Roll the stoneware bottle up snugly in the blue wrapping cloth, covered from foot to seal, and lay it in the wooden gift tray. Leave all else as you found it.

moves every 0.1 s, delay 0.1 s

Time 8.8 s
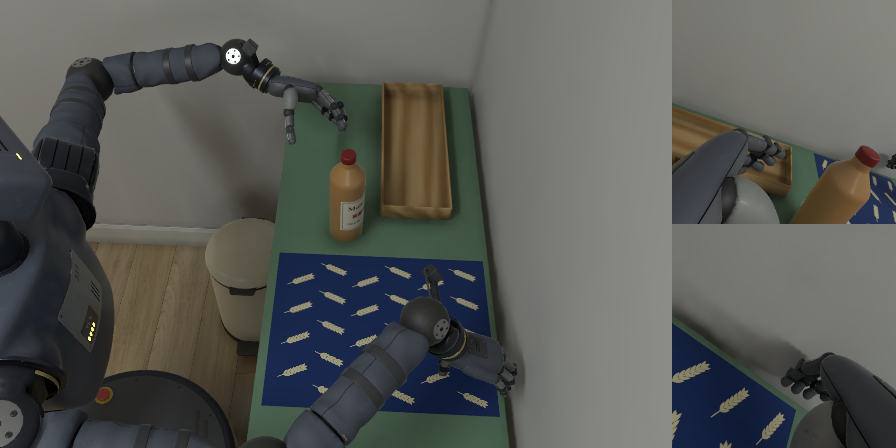C553 R560761370500600500600500496080t515499624i521594625m504594625r488595622l472596606e477720315 L493732485533548419406507466092t515507624i521399625m504400625r488399622l472399604e374723512

L508523489483496495500
L507525488483496495500
L507526487484496495500e502541483
L506526487484497495500e502543479
L505524488485497496500e503544475
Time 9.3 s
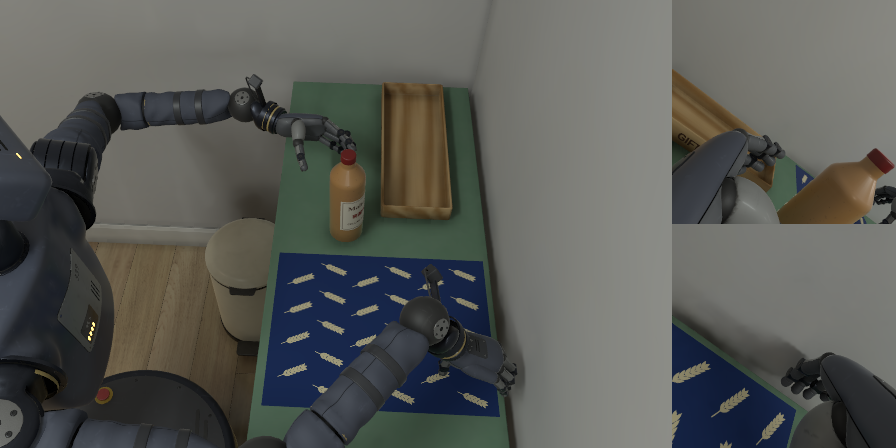C553 R560761370500600500600500496080t515499624i521594625m504594625r488595622l472596606e477720315 L497744478543516411410503457092t515507624i521399625m504400625r488399622l472399604e375740506

L504518491488498497500e502534478
L502512494493498498500
L501506497497499499500
L500502499499500500500
hold
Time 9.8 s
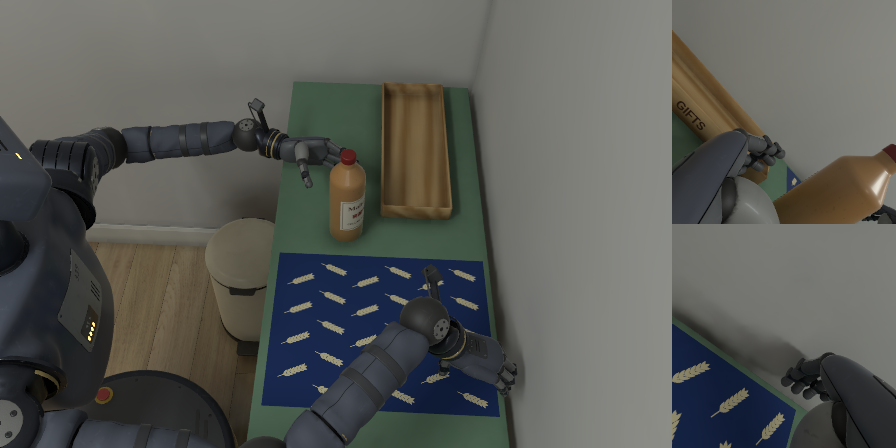C553 R560761370500600500600500496080t515499624i521594625m504594625r488595622l472596606e477720315 L499750475546500411411500454092t515507624i521399625m504400625r488399622l472399604e377756497

hold
L502499495
L505499489
L509499481
L513500475
L514500472
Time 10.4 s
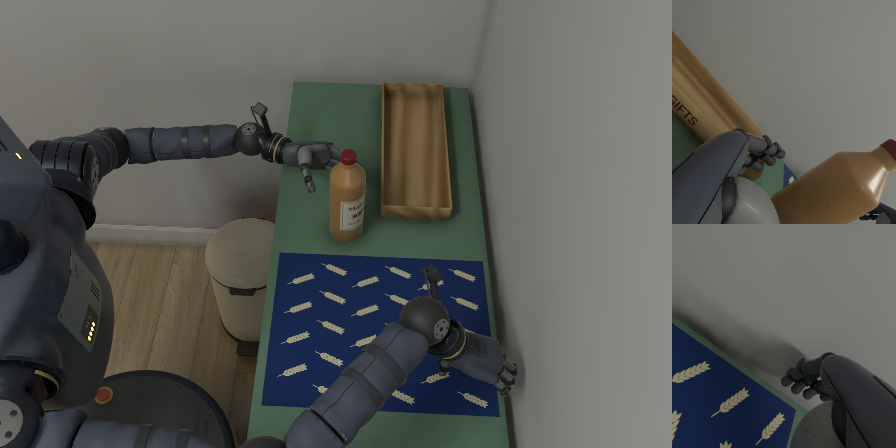C553 R560761370500600500600500496080t515499624i521594625m504594625r488595622l472596606e477720315 L501750470546500411411500454092t515507624i521399625m504400625r488399622l472399604e379756497

L514499473t500495500i500504500m500504500r500504500l500503501
L510500479t500494500i500505500m500505500r500505500l500503502
L506500487t500495500i500505500m500505500r500505500l500501501
L503500494t500495500i500505500m500505500r500505500l500502501
Lt500494500i500505500m500505500r500505500
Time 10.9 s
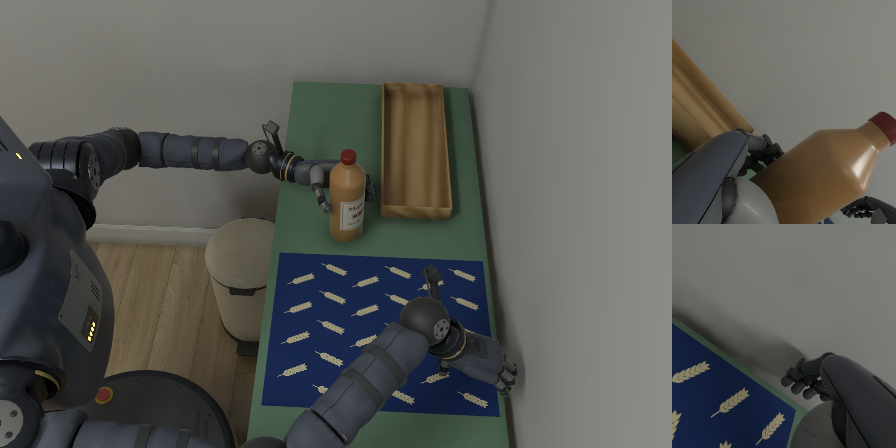C553 R560761370500600500600500496080t515499624i521594625m504594625r488595622l472596606e477720315 L508750458546500411411500454082t515501624i521405625m504404625r488404622l472402606e385756497

Li500505500m500505500r500505500l500505502
Lt500495500i500505500m500505500r500505500l500506502
Lt500495500i500505500m500505500r500505500l500506501
Lt500495500i500505500m500505500r500505500l500504500
Lt499500500i500505500m500505500r500505500l499497499
